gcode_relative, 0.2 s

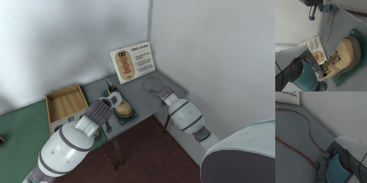R 574 -466 823, 2 -3 -100, 51 -86 3, 0, tips 24 48 133, 28 67 135, 9 54 88. L 603 -44 1003, 71 28 -65, -37 93 0, 7, tips 22 -38 154, 23 -77 155, 8 -55 93. Base. Head -23 45. Camera 123 -31 1536, 64 -28 -71, -40 -92 0

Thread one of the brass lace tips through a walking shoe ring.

T1 G91 G1 X2.2 Y9.6 Z12.7 A-0.2 B-0.9 C7.3 S0.0
T1 M100 (middle) 0.0 -0.1 -2.4
T2 G91 G1 X-4.3 Y-13.0 Z-2.9 A-0.1 B0.6 C-0.4 S7.1
